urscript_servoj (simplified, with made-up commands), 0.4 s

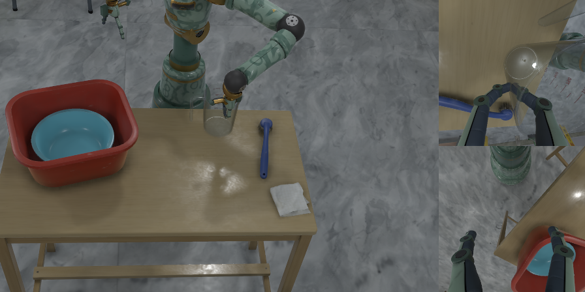R joints 88 23 -79 112 90 -100 -2, 324 -1 252, 0 0 -100, -3 100 0, 83, tips 0 -50 96, 0 49 97. L joints 106 108 -122 109 -88 78 -117, 197 413 117, -10 -20 -97, -44 -87 23, 0, tips 0 4 96, 0 -4 96. Torso joints 476. Camera 1210 1283 1399, -52 -45 -73, -73 68 10
right: servoj([1.5444, 0.4011, -1.3850, 1.9605, 1.5732, -1.7399, -0.0434])
right: rq_move(0)
right: set_thumb([0.000, -0.050, 0.096])
right: set_index([0.000, 0.049, 0.097])
left: servoj([1.8428, 1.8872, -2.1369, 1.8944, -1.5421, 1.3601, -2.0360])
left: rq_move(255)
left: set_thumb([0.000, 0.004, 0.096])
left: set_index([0.000, -0.004, 0.096])
set_torso([0.476])

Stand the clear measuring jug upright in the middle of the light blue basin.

right: servoj([1.5442, 0.4020, -1.3849, 1.9615, 1.5731, -1.7398, -0.0432])
left: servoj([1.8434, 1.9172, -2.0390, 1.9294, -1.5248, 1.4572, -2.0235])
left: set_thumb([0.000, -0.023, 0.070])
left: set_index([0.000, 0.030, 0.057])
